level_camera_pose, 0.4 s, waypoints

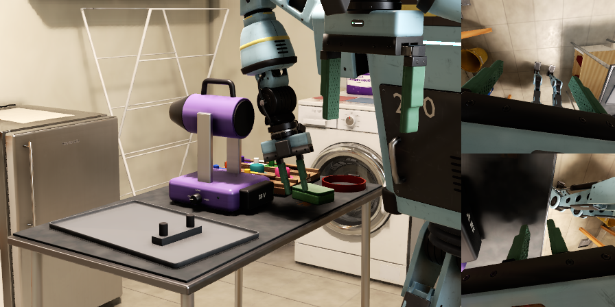R 155 413 1633, 22 95 -21, 92 -27 -27, 30. L 161 124 839, 0 100 0, -61 0 79, 110. Base. Camera 483, 0 20 98, 100 0 0
R539603658522595479592473473030 L540531460500600500439500579110 B500500500

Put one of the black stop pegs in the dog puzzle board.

R516603631526594480595471489030
